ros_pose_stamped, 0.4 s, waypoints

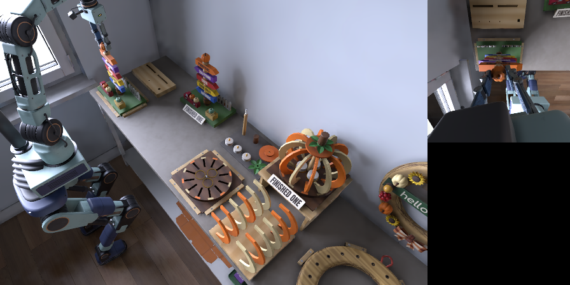R 435 259 325, 1 1 -100, 26 -97 -1, 37. Base. Camera 95 -972 1053, 39 49 -78, 77 -63 -1
pose: {position: {x: 0.4347, y: 0.2585, z: 0.3248}, orientation: {x: -0.991, y: -0.132, z: -0.008, w: 0.006}}
gripper: {position: 0.0375}
base: {forward: 0.0000, left: 0.0000, turn_left: 0.000}

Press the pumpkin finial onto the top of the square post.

pose: {position: {x: 0.4354, y: 0.2593, z: 0.3240}, orientation: {x: -0.991, y: -0.132, z: -0.004, w: 0.003}}
gripper: {position: 0.0262}
base: {forward: 0.0000, left: 0.0001, turn_left: 0.000}
